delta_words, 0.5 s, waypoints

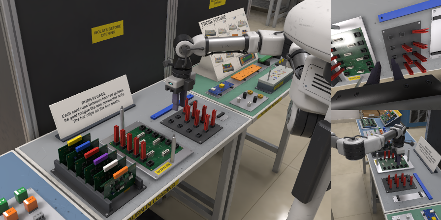R 78 616 1044, 0 100 -1, 65 1 76, 29. Base. Camera 737, 2 52 85, 100 -5 0

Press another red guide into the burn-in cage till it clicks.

R right 41 down 12 away 66 tipaway 1 B500500500
